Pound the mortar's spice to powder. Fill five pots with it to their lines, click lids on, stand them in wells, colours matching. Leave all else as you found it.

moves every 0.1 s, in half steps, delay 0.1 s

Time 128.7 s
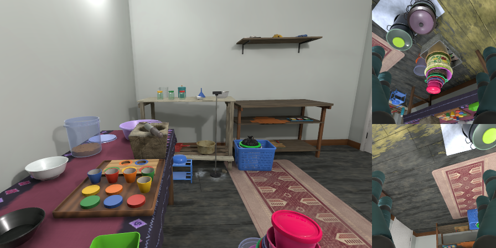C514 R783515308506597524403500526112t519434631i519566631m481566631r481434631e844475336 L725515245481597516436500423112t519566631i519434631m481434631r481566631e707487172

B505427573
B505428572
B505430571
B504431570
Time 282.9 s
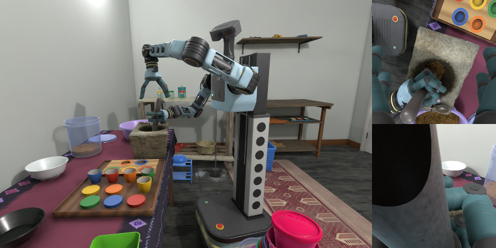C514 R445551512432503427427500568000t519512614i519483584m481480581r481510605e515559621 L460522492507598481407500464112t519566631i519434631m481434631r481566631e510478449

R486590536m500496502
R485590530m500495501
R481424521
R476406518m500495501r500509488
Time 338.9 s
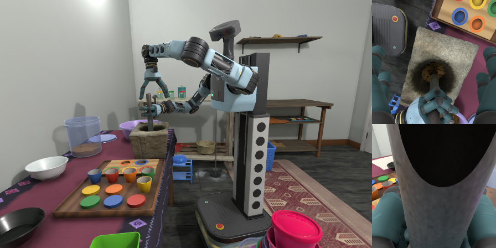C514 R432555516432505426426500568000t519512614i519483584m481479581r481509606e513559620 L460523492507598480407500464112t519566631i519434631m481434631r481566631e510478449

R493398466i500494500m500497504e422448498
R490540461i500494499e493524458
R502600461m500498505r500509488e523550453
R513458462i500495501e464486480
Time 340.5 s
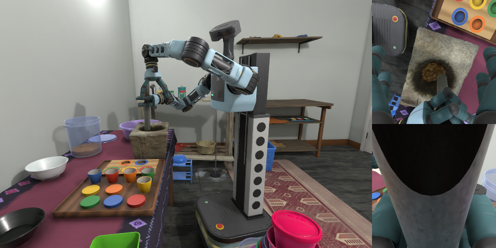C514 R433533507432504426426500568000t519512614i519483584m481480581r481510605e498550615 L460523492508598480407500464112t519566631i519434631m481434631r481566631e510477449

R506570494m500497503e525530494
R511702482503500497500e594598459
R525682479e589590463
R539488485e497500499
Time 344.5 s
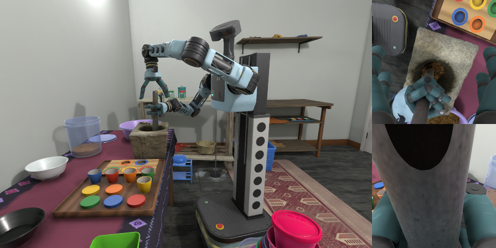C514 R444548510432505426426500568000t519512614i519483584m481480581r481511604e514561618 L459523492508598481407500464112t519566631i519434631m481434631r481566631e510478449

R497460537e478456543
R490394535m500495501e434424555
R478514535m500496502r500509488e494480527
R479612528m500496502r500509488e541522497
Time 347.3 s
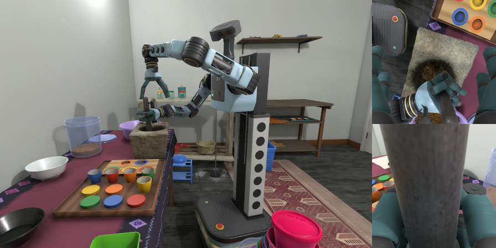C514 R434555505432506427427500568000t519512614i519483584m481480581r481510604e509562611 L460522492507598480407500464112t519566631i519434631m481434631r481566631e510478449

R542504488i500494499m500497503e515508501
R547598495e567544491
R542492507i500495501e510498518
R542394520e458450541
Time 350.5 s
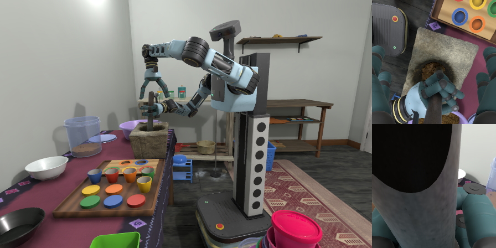C514 R439547504432505427427500568000t519512614i519483584m481480581r481511605e509561612 L459523492508598481407500464112t519566631i519434631m481434631r481566631e510478449

R537454524i500495501m500497504e492474534
R533406531i500496501m500497503e462448552
R522528535m500496503e534498533
R520608536m500496502e570522522
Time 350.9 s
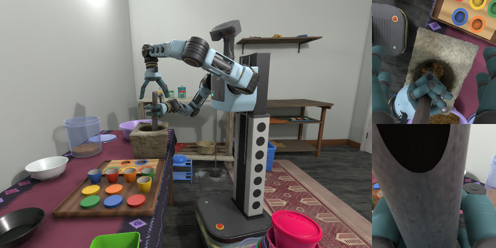C514 R444547509432505427426500568000t519512614i519483584m481480581r481511604e512560617 L459523492508598481407500464112t519566631i519434631m481434631r481566631e510478449

R506480538e495466542
R500390538e439422558
R483496537m500496502r500509488e494474533
R483612533m500496502e551524502
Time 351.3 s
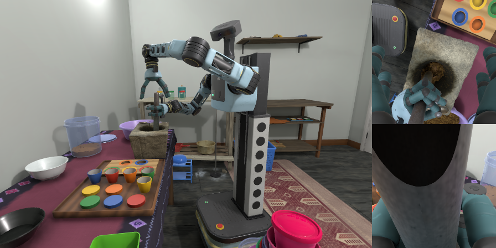C514 R443546515432504426426500568000t519512614i519483584m481479581r481510605e513556623 L459523492508598481407500464112t519566631i519434631m481434631r481566631e510478449

R480532523e501488516
R480366515e410406540
R483328512m500496502r500509488e389384546
R496362508r500509488e418408533
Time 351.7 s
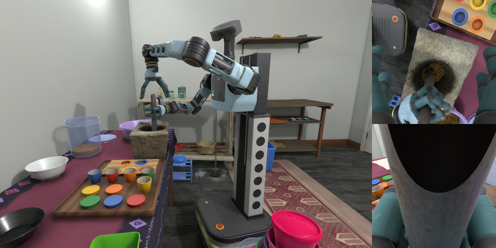C514 R438540517432503426426501568000t519512614i519483584m481479581r481510606e509551626 L459523492508598481407500464112t519566631i519434631m481434631r481566631e510478449

Re463450516
R510474499506500498500m500497503
R506486498
hold
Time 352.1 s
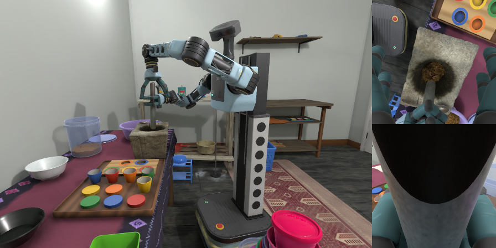C514 R439533518432504427427500568000t519512614i519483584m481479581r481510606e505546627 L460522492507598480407500464112t519566631i519434631m481434631r481566631e510477449

Rm500497504
hold
R497556499e517524494
R479686500503500497500m500498504e576592461
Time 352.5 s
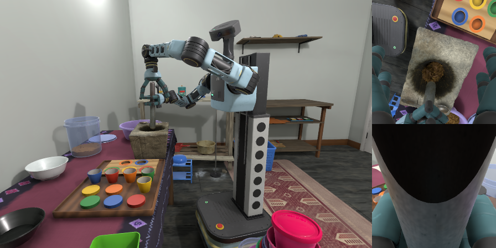C514 R439534518432504427426500568000t519512614i519483584m481479581r481510606e506547627 L460523492508598480407500464112t519566631i519434631m481434631r481566631e510477449

R472704498e573596453
R476540491m500498505e489506487
R482388483
R481470475i500494499
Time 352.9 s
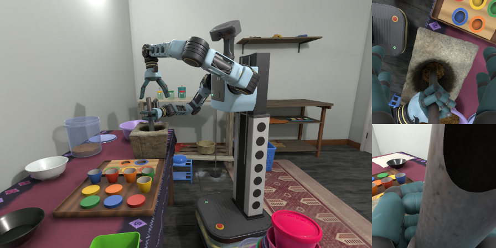C514 R433548517432504427427500568000t519512614i519483584m481479581r481510606e509555622 L460523492508598480407500464112t519566631i519434631m481434631r481566631e510478449

R482612470
R493552465i500495501
R505402463
R512458458i500494499r500509488
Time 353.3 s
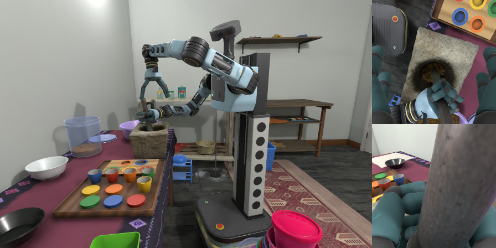C514 R430550511432504427427500568000t519512614i519483584m481479581r481510605e507557617 L460523492507598480407500464112t519566631i519434631m481434631r481566631e510478449

R518592458
R527548466i500495501e519536469
R536402474e456474495
R540456481i500494499m500499506r500509488e490494501
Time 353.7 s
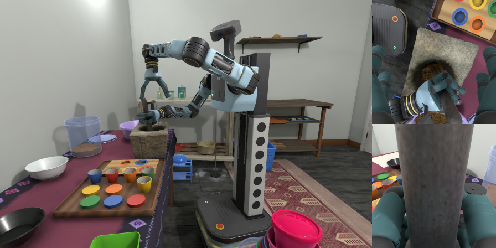C514 R433550506432505427427500568000t519512614i519483584m481480581r481510605e508561612 L460523492507598480407500464112t519566631i519434631m481434631r481566631e510478449

R545592483e564544477
R547546495i500494500e539524502
R547396508i500495501m500498505e463462529
R542456518i500494499m500498505r500508488e496480535
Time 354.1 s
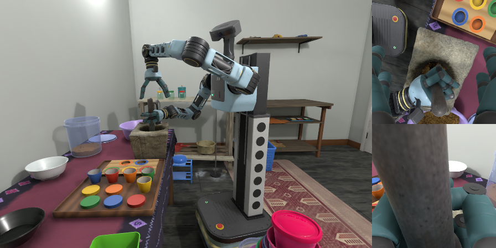C514 R440550505432505427427500568000t519512614i519483584m481480581r481511604e511563611 L460523492507598481407500464112t519566631i519434631m481434631r481566631e510478449

R540592521i500495501m500497504e573528512
R533546529m500497503e538504534
R524398534i500496501m500496503e454442553
R511454541m500496502e481460552
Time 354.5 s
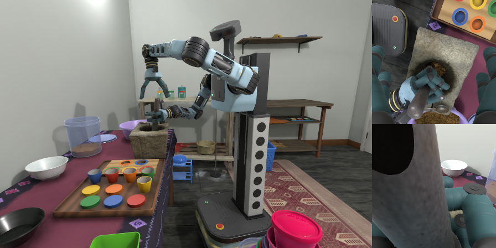C514 R444550509432505427427500568000t519512614i519483584m481480581r481511604e515562616 L460522492507598481407500464112t519566631i519434631m481434631r481566631e510478449

R507598540m500495501e562514518
R499572536e538500528
R491404532e440426549
R481422531m500495501r500509488e440434549
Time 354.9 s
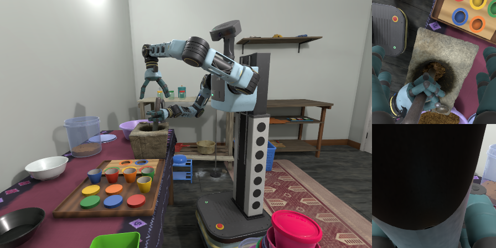C514 R443552514432504427427500568000t519512614i519483584m481479581r481509606e517560621 L460522491507598481407500464112t519566631i519434631m481434631r481566631e510478449

R474570529e518506505
R477610520m500496502r500509488e534524493
R477468507e459462515
R475382500507500496500m500497503r500509488e407416532
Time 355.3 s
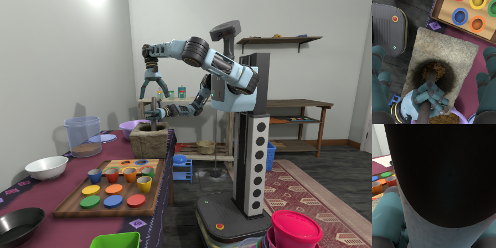C514 R439554517432504426426500568000t519512614i519483584m481479582r481509607e516559622 L460522492507598480407500464112t519566631i519434631m481434631r481566631e510478449

R463496497r500509488e461482498
R468610491m500498504r500509488e517540461
R479528480m500498505e480504477
R489380472e417438497
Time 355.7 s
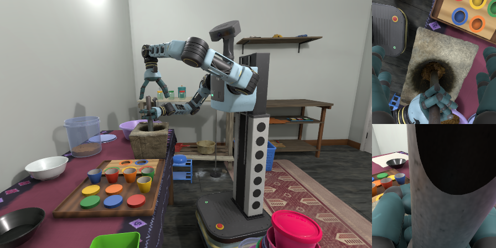C514 R433555516433505426426500568000t519512614i519483584m481479581r481509606e512558620 L460522492507598480407500464112t519566631i519434631m481434631r481566631e510478449

R491422467i500494499m500499506e442468489
R493566466e513538456
R500650468i500495500m500499506e552574441
R509494468i500496501e486506475
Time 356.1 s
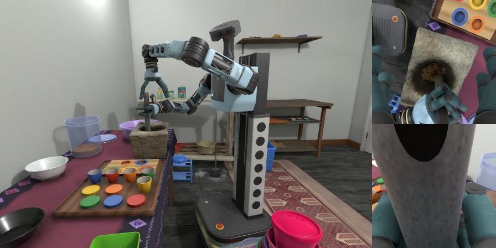C514 R430555511433505426426500568000t519512614i519483584m481480581r481510605e510560615 L460523492507598480407500464112t519566631i519434631m481434631r481566631e510478449

R521382466i500495501m500499506r500509488e433452501
R524478465i500494499e486502483
R533594466e547550462
R539512477503500497500i500494500m500498505e509514489
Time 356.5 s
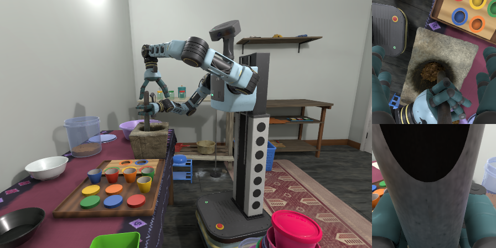C514 R433553506432506427426500568000t519512614i519483584m481480581r481510605e508561612 L460523492508598480407500464112t519566631i519434631m481434631r481566631e510478449

R546394487r500508488e456462514
R542484495i500494499m500498505e509500510
R547598502e570542496
R542512514503500497500i500495501m500497504e522504522
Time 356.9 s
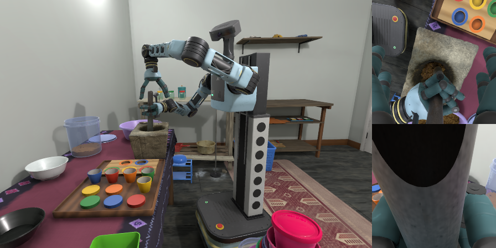C514 R439553504432505427426500568000t519512614i519483584m481480581r481511604e512563612 L459523492508598480407500464112t519566631i519434631m481434631r481566631e510478449

R539392523m500497503e458450545
R530478528i500496501m500496503e507482540
R529606531m500496502e577526517
R518528536e525490538
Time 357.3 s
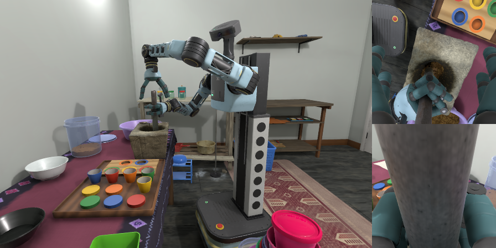C514 R444552508432505427427500568000t519512614i519483584m481480581r481511604e515562616 L459523492508598481407500464112t519566631i519434631m481434631r481566631e510478449

R510362537e430418556
R503318528m500496502e398400554
R507370515505498496500e424424533
R511446503e465462515
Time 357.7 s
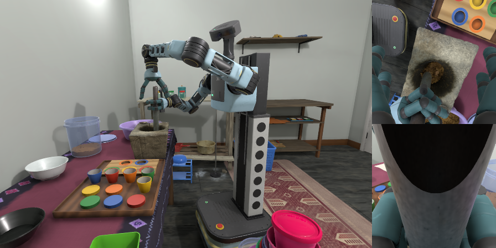C514 R444535513432505427427500568000t519512614i519483584m481479581r481510605e507552623 L459523492508598480407500464112t519566631i519434631m481434631r481566631e510478449

Rm500496502e485482507
R506488498e489490504
Re490492503
Re493490504
